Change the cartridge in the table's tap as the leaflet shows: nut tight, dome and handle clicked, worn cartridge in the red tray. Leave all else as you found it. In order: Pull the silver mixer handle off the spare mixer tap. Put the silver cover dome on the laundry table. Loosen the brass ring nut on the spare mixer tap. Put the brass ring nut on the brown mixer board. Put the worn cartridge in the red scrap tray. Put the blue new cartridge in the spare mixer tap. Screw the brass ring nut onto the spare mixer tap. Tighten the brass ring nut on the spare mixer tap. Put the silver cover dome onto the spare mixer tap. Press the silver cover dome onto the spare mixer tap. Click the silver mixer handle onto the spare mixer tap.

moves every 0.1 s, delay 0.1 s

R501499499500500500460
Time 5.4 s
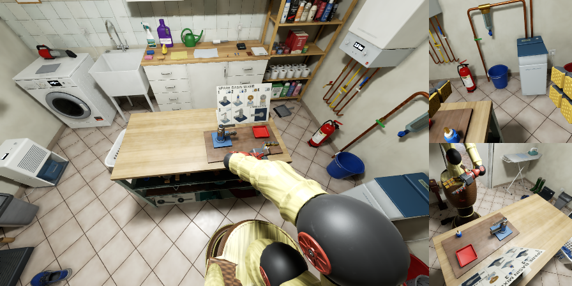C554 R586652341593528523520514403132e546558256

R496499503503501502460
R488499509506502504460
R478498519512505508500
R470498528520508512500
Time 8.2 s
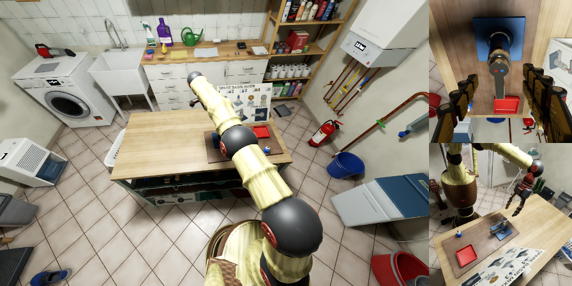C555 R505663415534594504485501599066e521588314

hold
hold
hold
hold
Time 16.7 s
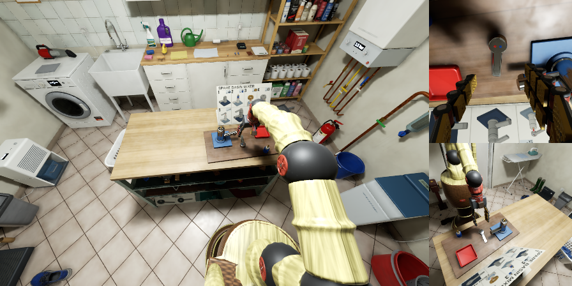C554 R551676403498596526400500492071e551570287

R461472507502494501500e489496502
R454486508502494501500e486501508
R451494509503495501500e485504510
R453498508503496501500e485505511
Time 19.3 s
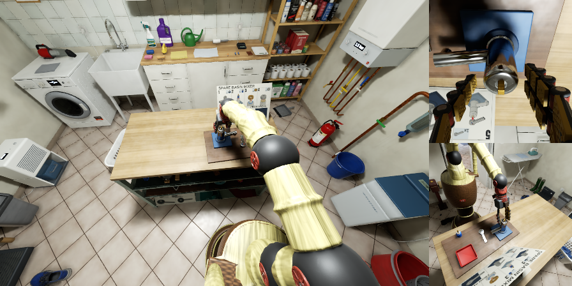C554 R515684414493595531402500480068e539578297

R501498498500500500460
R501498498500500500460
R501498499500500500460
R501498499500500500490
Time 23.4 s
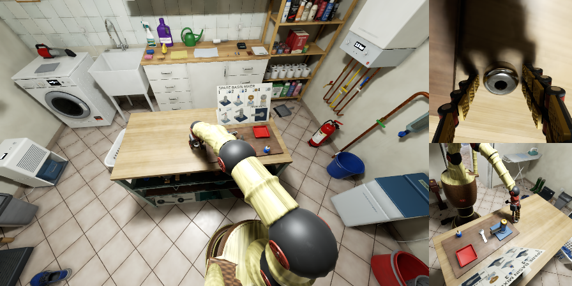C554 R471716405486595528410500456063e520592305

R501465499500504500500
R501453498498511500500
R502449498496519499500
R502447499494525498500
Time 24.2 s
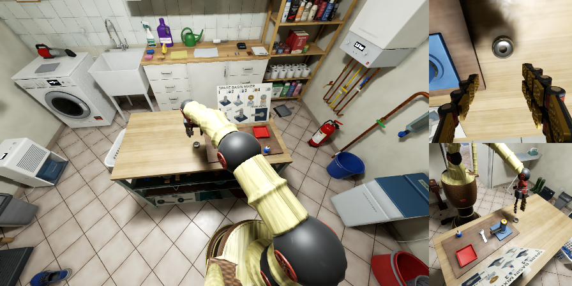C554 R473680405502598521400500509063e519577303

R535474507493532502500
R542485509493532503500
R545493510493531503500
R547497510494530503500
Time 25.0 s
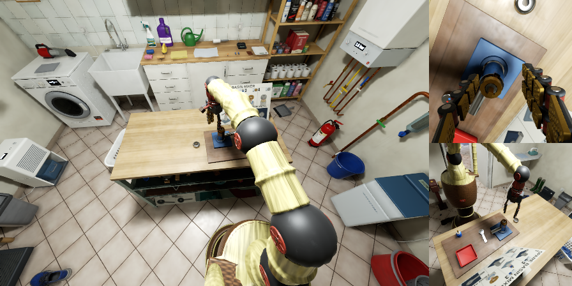C554 R507671413501600501442500582063e533577313

R520501504499506500500
R509501501500502500500
hold
Re499522503
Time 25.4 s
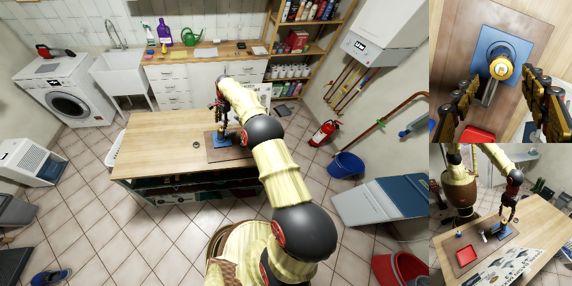C554 R515672415500600500450500586064e536578314

hold
hold
R501510499
R501522499
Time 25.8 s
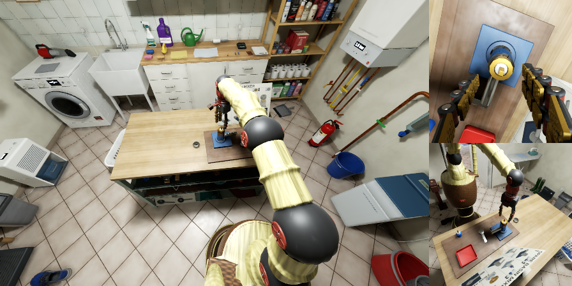C554 R515672416500600500449500586063e536579315

R500526499
R500520499
R501513498
R501508498
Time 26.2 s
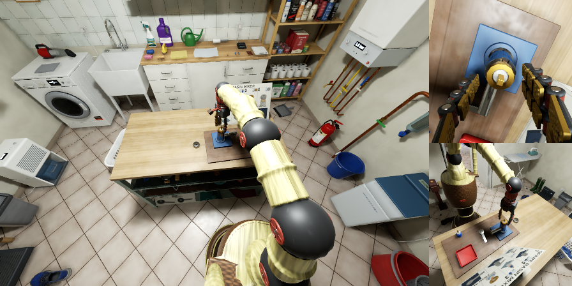C554 R514683416500600500449500586063e535583316

R501503498
Re499522503
hold
hold
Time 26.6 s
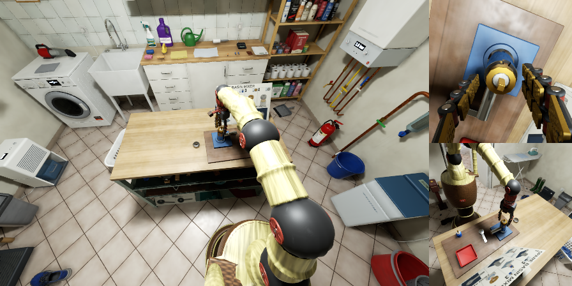C554 R514685416500600500449500586063e535584316

R501498499
hold
R501498498500500500460
R501498498500500500460
R501498499500500500460
R501498499
hold
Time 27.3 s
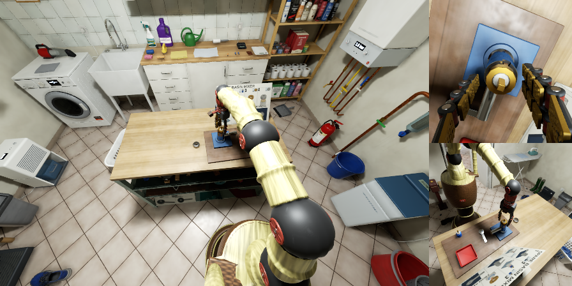C554 R515685416500600500449500586063e535585317

R501498498500500500460
R501498498500500500460e499515501
R501498498500500500460
R501498498500500500490
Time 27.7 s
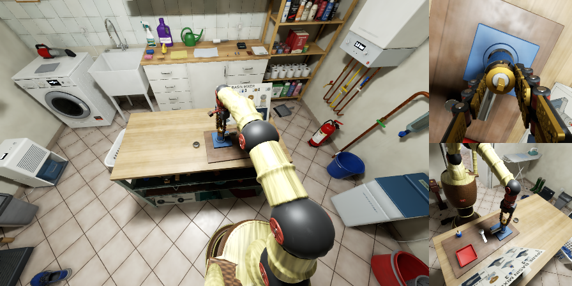C554 R515685416500600500449500586040e535586316

R501498498500500500490e500510503
R501498498500500500490e500510503
Re499509505
R501498498500488500500
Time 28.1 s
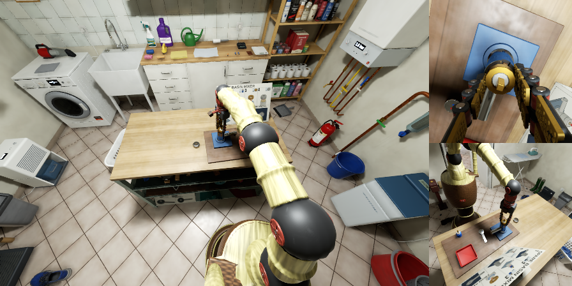C554 R515685416500600500449500586040e535587316

R501498498500467500500
R501498498500452500500
R501498498500447500500
R501498498500447500500
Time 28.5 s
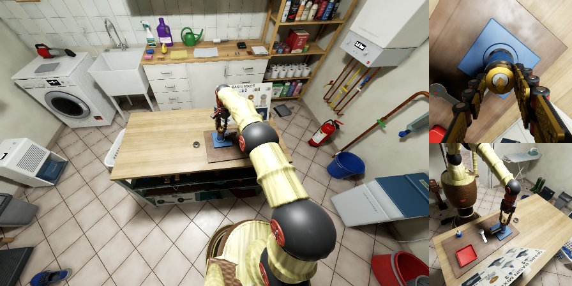C554 R515684416500600500413500550040e535586316

R501498498500447500500
R501498498500446500500
R501498498500446500500
R501498498500447500500
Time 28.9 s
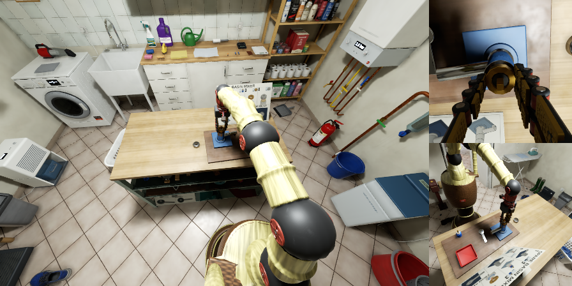C554 R514684416500600500404500472040e535585316

R501498498500447500500
R501498498500447500500
R501498498500447500500
R501498498500446500500
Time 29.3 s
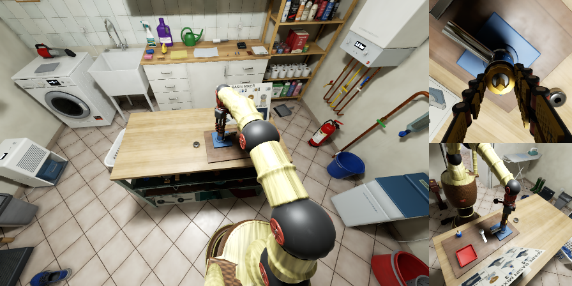C554 R514684416500600500452500412040e535584316

R501498498500446499500
R501498498500447499500
R501498498500447500500
R501498498500447500500
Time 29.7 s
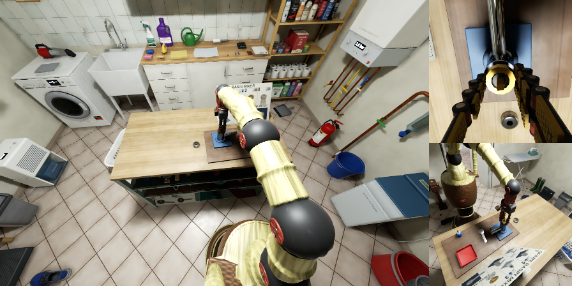C554 R514684416500600500530500405040e535583316

R501498498500446500500
R501498499500446500500
R501498499500447500500
R501498499500459500500
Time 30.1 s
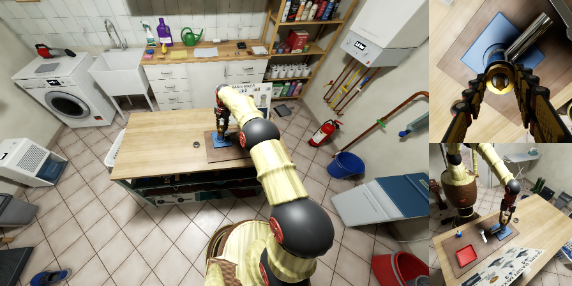C554 R514684416500600500589500455040e535583317

R501498499500480500500
hold
Re499522499
Re499522499
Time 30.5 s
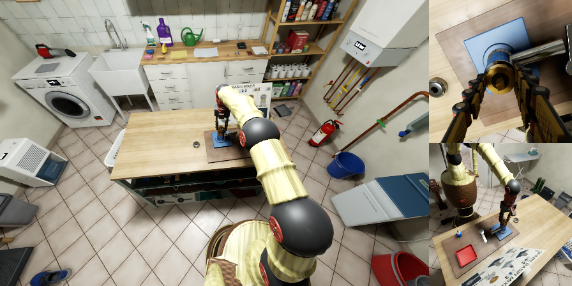C554 R514684416500600500598500481040e535583317

Re499519500
hold
R501498499500500500512
Re499517500
Re499517500
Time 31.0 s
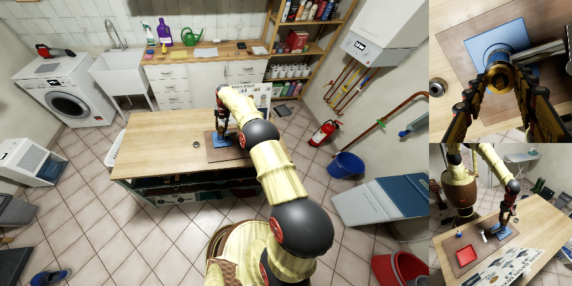C554 R514684416500600500598500481040e535584317

hold
hold
hold
R501497498500511500500
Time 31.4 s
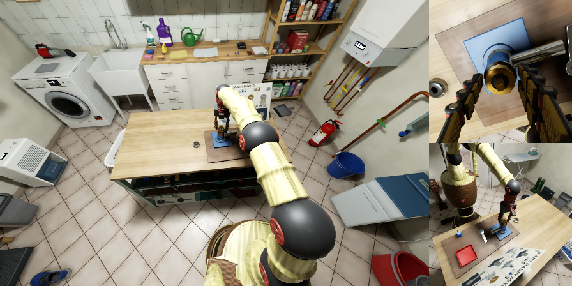C554 R515684416500600500598500481052e535586316

R501498498500532500500
R501498498501547500500
R501498498501552500500
R500497498500553500500
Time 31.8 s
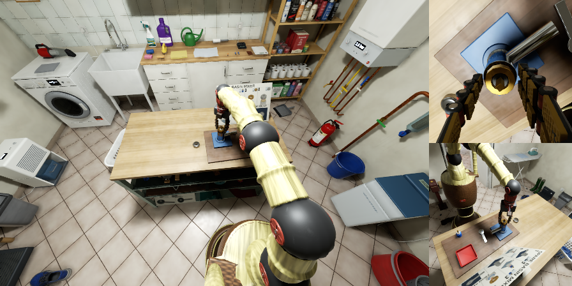C554 R515684416500600500577500436052e535585316

R500498499500553500500
R501499499500552500500
R501499498500552500500
R501498498500552500500
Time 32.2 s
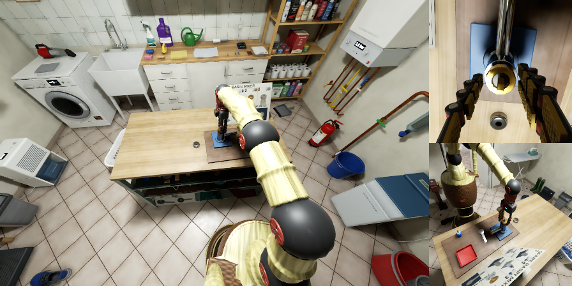C554 R515684416500600500509500400052e535584316

R501497498500552500500
R501498499500552500500
R501498499500553500500
R501499498500553501500
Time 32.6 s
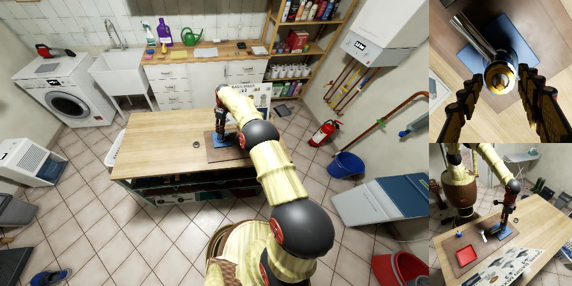C554 R514684416500600500436500423052e535584317

R501498498501552501500
R501497498501552500500
R501497498500552500500
R501498499500552500500
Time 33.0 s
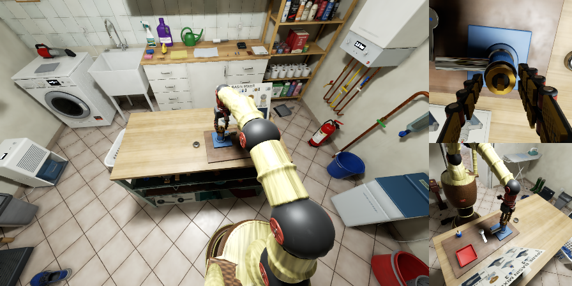C554 R514684416500600500400500491052e535582317

R501499499500552500500
R501499499500552500500
R501498498500553501500
R501497498500553501500
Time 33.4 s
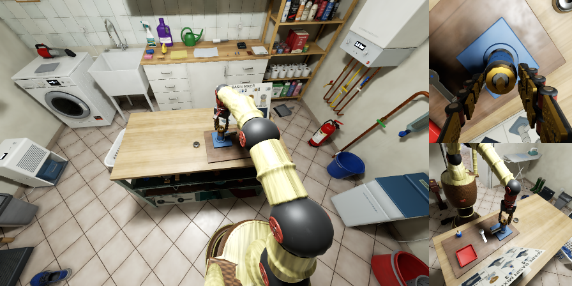C554 R515684416500600500423500564052e535582317

R501497498500552500500
R500498498500552500500
R500498499501552500500
R501498499501552500500
